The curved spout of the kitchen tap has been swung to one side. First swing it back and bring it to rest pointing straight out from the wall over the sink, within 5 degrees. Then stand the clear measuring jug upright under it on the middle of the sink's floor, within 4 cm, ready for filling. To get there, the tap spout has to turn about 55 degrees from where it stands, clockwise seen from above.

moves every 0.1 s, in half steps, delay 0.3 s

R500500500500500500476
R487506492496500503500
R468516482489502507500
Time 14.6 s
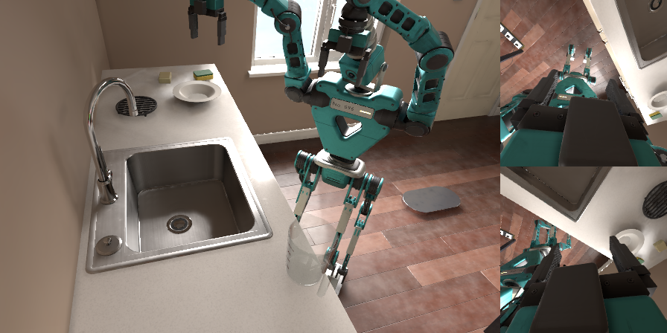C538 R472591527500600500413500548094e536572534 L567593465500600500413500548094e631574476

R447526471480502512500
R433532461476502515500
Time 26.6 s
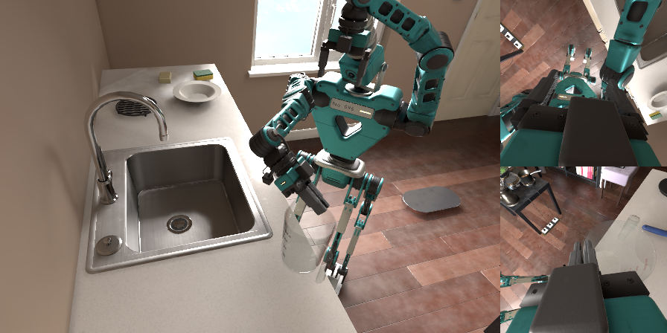C538 R554645391568556453448493415008e546620483 L567593465500600500413500548094e631574476

R452498544
R436498556
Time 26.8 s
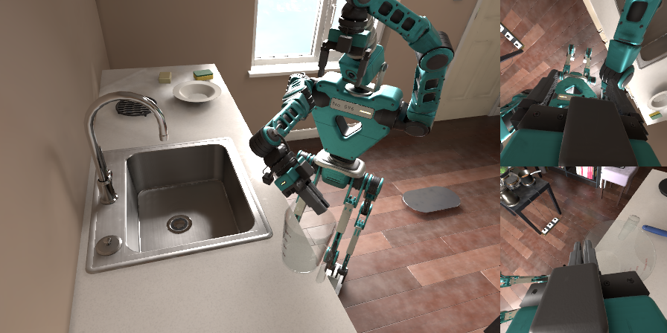C538 R553645391568556453448493415008e547619483 L567593465500600500413500548094e631574476

R427500563
R425500567
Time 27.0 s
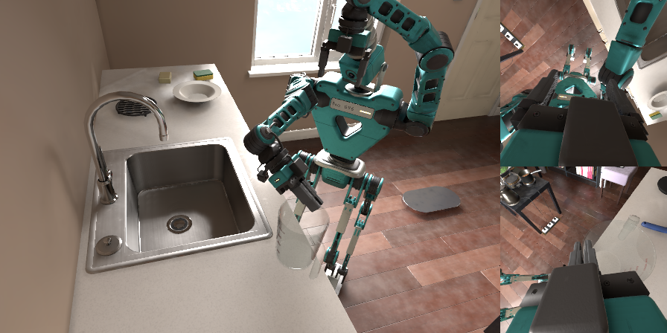C538 R547645396568556453448493415008e548616484 L567593465500600500413500548094e631574476

R423500566500508500500
R421498566500518500500
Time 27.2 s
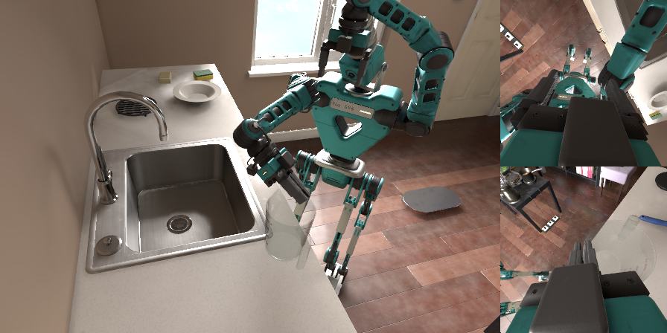C538 R539645403568556453448493415008e548613486 L567593465500600500413500548094e631574476

R421498566500526502500
R421500566500530502500
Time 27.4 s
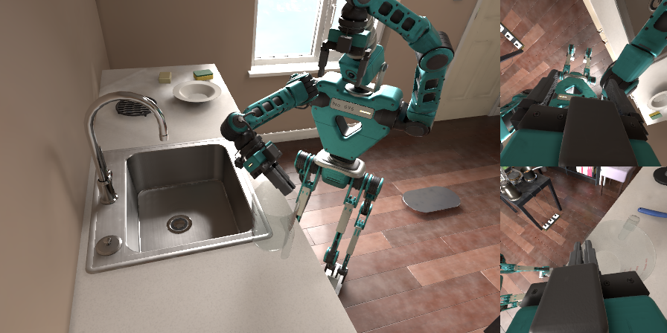C538 R530645410567556451445493417008e547610487 L567593465500600500413500548094e631574476

R419500564500530500500
R417500562500530500500
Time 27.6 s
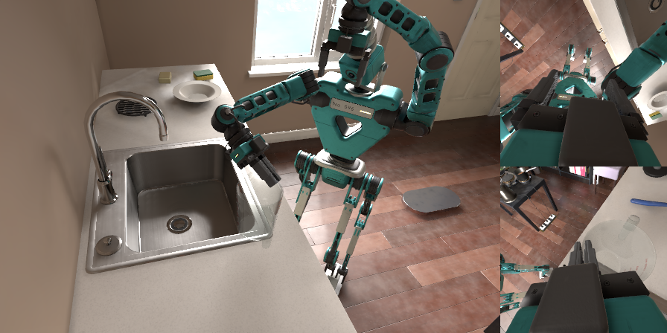C538 R524644416564556447440493421008e548608488 L567593465500600500413500548094e631574476

R415502561500532500500
R417504562500532500500
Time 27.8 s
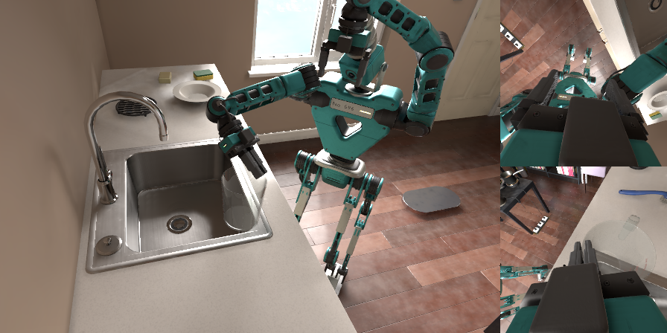C538 R512644425555556438429493430008e548603490 L567593465500600500413500548094e631574476

R417512560500530502500
R416524557500530502500
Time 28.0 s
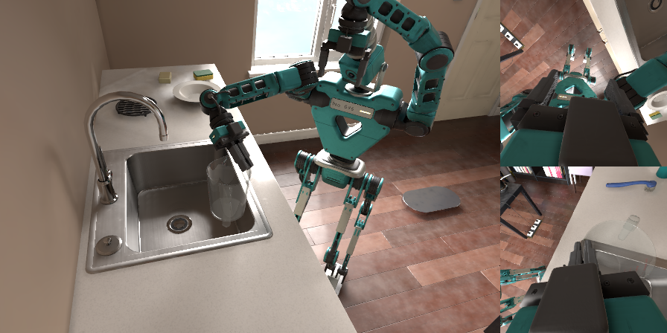C538 R503645431547556431420493440008e546602492 L567593465500600500413500548094e631574476

R421544550500530500500
R428560541500530500500
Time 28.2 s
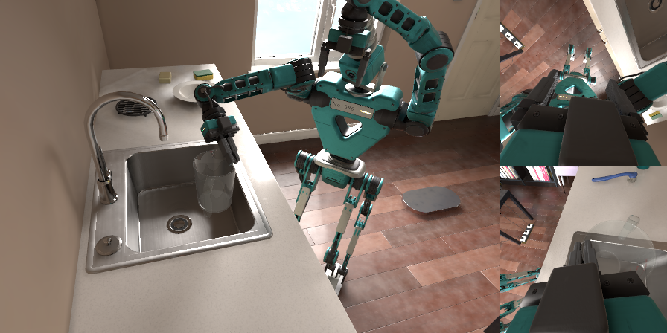C538 R493646438538556426414492450008e543601493 L567593465500600500413500548094e631574476

R442576529500524500500
R455588518500514500500
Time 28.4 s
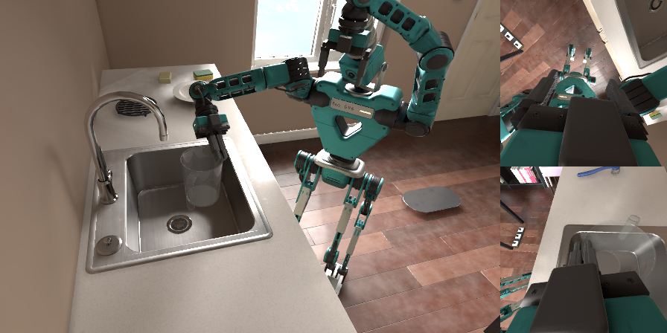C538 R484650444529556422409492460008e539601493 L567593465500600500413500548094e631574476

R466596512500506500500
R472598510
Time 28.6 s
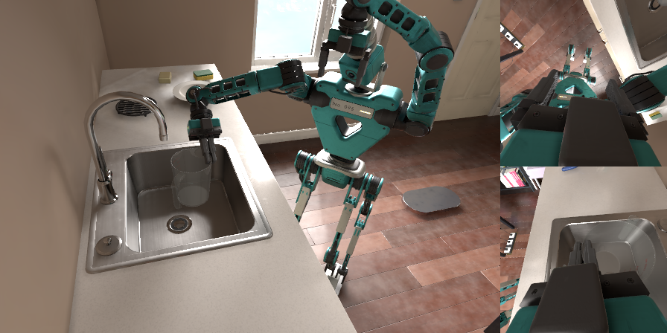C538 R477659447522556420405493469008e535605493 L567593465500600500413500548094e631574476

R477596507
R481594506
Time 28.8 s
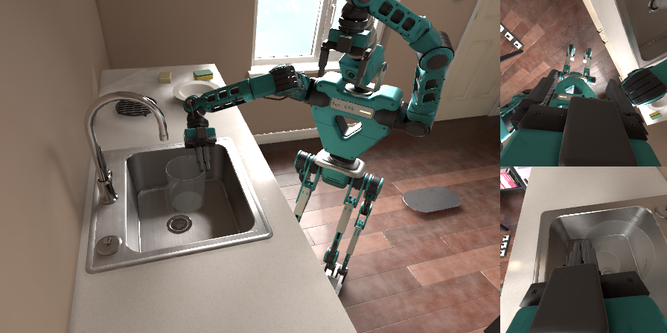C538 R473670448520556419404493471008e530610492 L567593465500600500413500548094e631574476

R487584504
R494566503
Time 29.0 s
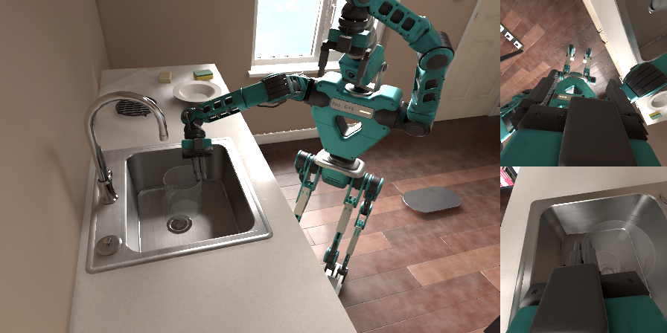C538 R471681449520555419404493471008e525617491 L567593465500600500413500548094e631574476

R498546502
R498530502
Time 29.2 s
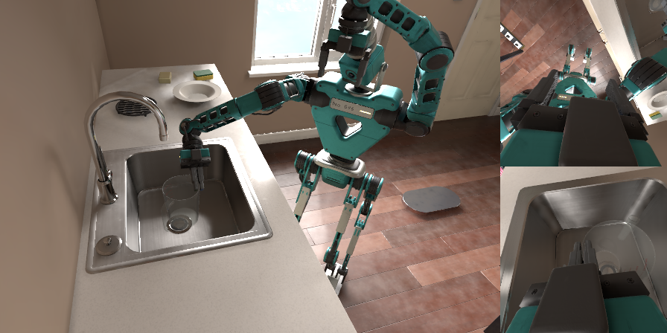C538 R469690450520556419404493471008e522623491 L567593465500600500413500548094e631574476

R500516500
hold
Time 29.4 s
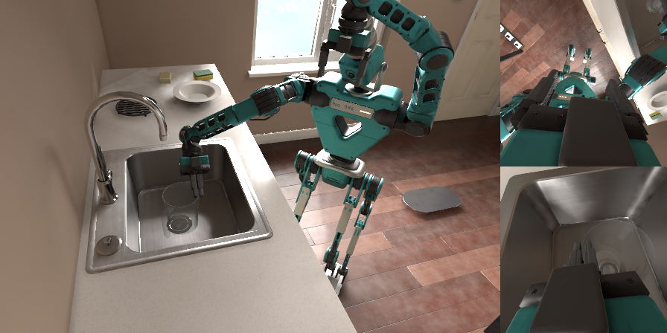C538 R469696450520556419404493472008e520626491 L567593465500600500413500548094e631574476

hold
hold
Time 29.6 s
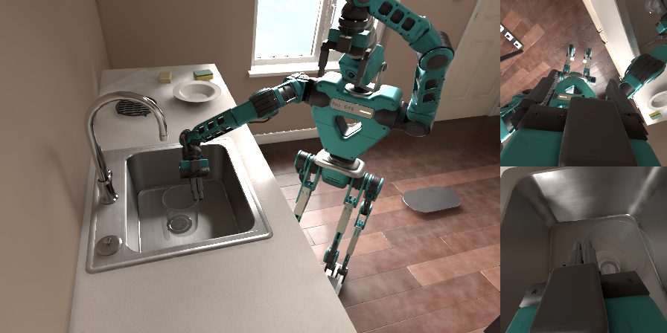C538 R469698450520556419404493472008e520628491 L567593465500600500413500548094e631574476

R500500500
R500500500500500500533
hold
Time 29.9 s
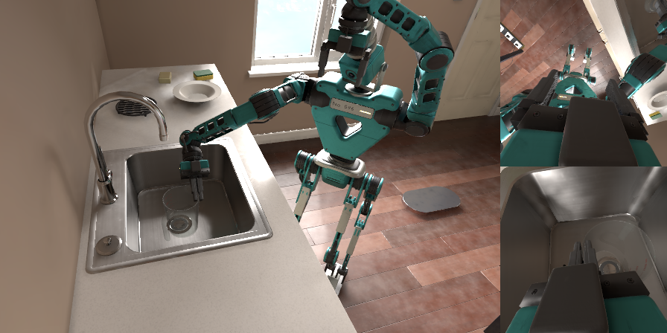C538 R469698450520556419404493472008e520628491 L567593465500600500413500548094e631574476

hold
hold
hold
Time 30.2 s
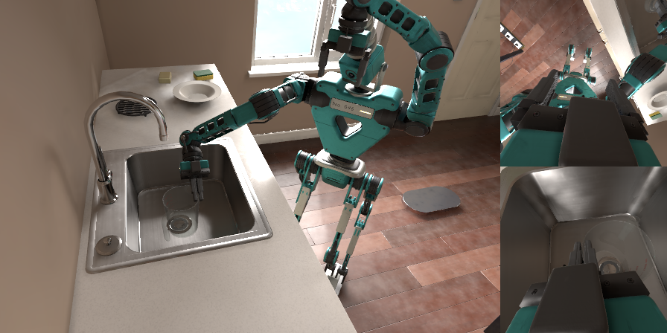C538 R469698450520556419404493472015e520628491 L567593465500600500413500548094e631574476

hold
R500496502
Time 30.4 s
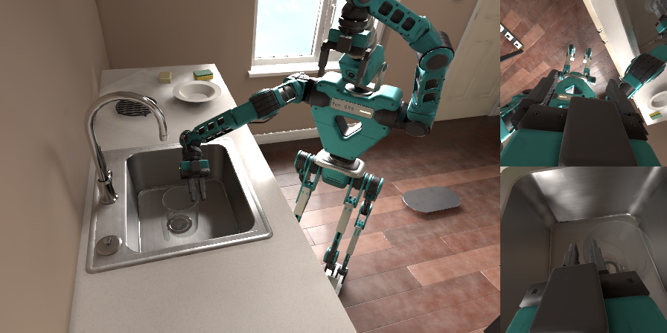C538 R469698450520556419404493472033e520628491 L567593465500600500413500548094e631574476

R499476510
R497454520
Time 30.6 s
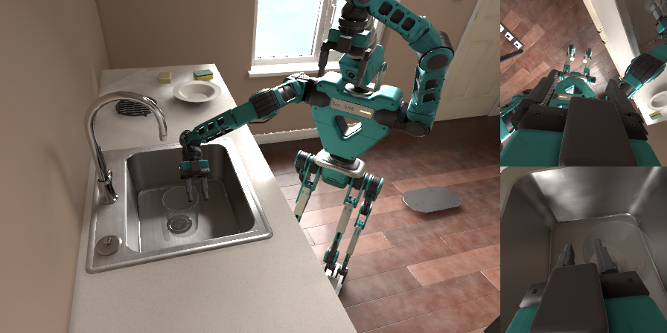C538 R469698450520556419404493472041e520628491 L567593465500600500413500548094e631574476

R498434528
R506422531
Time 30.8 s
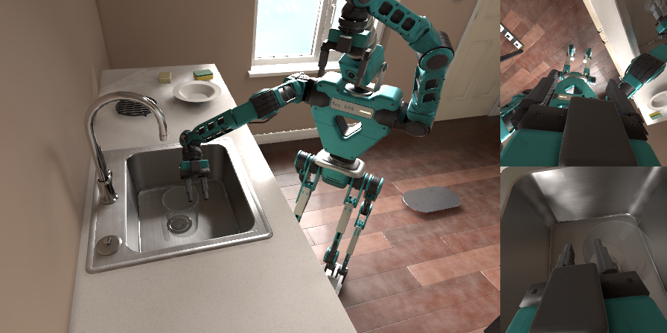C538 R469697450520556419404493472041e520626491 L567593465500600500413500548094e631574476

R522416529
R539418525500500500540
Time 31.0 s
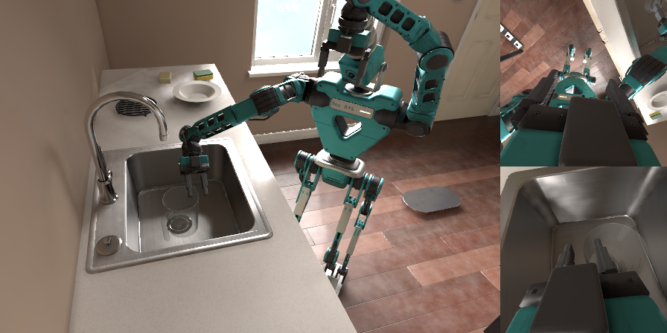C538 R468691453520556419404493472041e521621492 L567593465500600500413500548094e631574476

R550424519500500500540
R554430515500500500540
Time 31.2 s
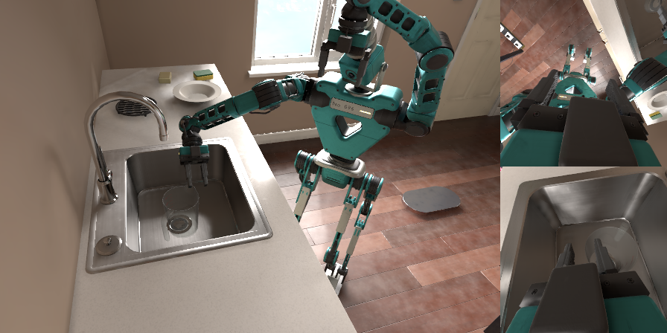C538 R469682457520556419404493472041e524615493 L567593465500600500413500548094e631574476

R549442513500500500540
R537458509500498500540e537460511
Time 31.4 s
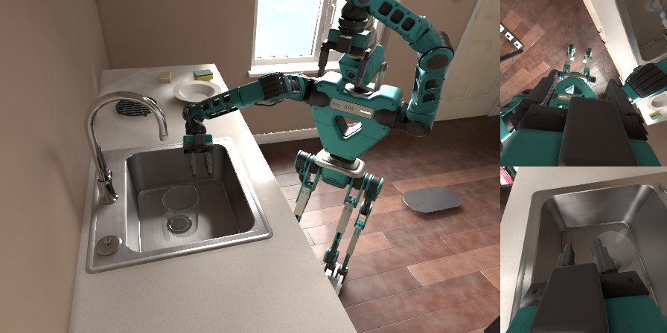C538 R474673459519556419404493472041e530608493 L567593465500600500413500548094e631574476

R520478505500498500532e517472512
hold
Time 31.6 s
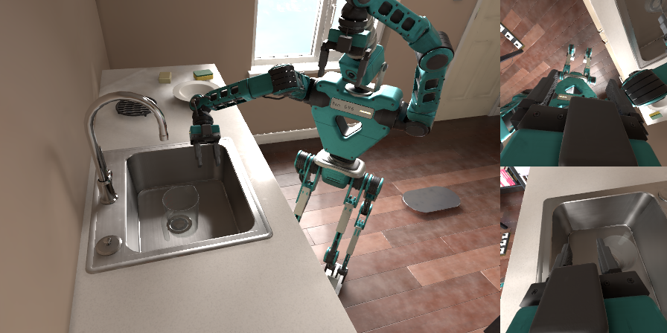C538 R479667461519556419404492472053e534605493 L567593465500600500413500548094e631574476

hold
hold
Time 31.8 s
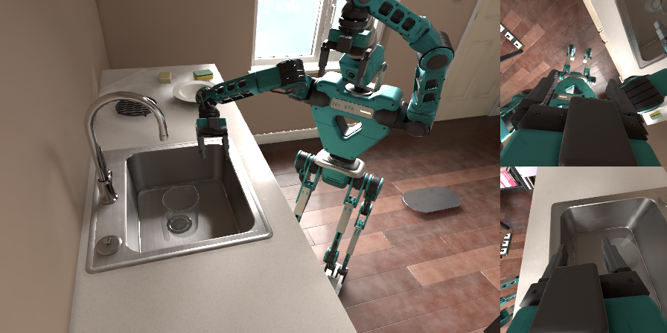C538 R484661462519556419404492472076e539600494 L567593465500600500413500548094e631574476

hold
hold
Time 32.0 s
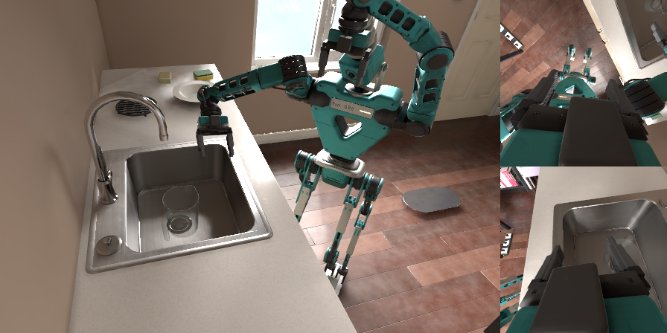C538 R484661462519556419404492472093e539600494 L567593465500600500413500548094e631574476

hold
hold
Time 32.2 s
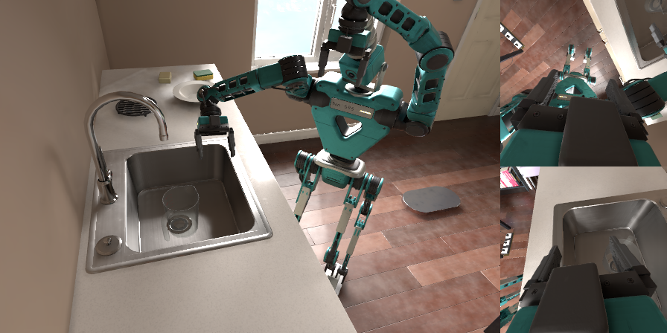C538 R484661462519556419404492472094e539600494 L567593465500600500413500548094e631574476

hold
hold
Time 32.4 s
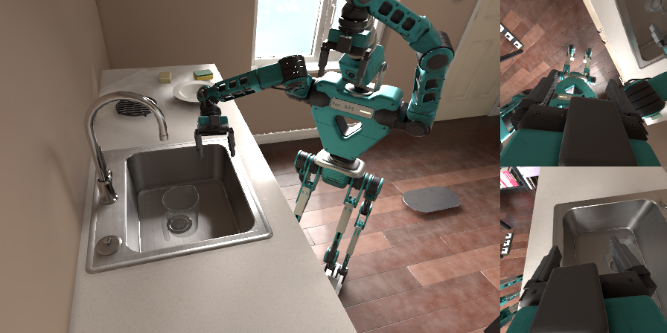C538 R484661462519556419404492472094e539600494 L567593465500600500413500548094e631574476

hold
hold
